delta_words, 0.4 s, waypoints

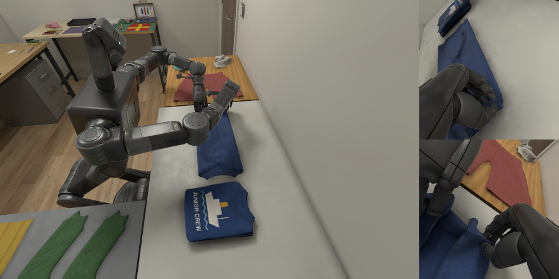R 64 674 892, 0 100 2, -8 -2 100, 3, tips 15 41 122, 21 58 124, 4 59 124, -12 55 122, -28 57 110. L -81 674 885, 1 100 -1, -7 1 100, 2, tips 15 -41 122, 21 -58 125, 4 -59 124, -12 -54 122, -28 -56 109. Base. Camera 709, -1 72 70, 100 2 0

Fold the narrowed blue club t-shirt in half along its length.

R right 1 up 24 near 12 tipaway 1 close 3t502507498i500495498m500498499r500500500l500500500 L right 2 up 25 near 13 tipaway 2 close 2t501492497i500506498m500502499r500500500l500500500 B500500500
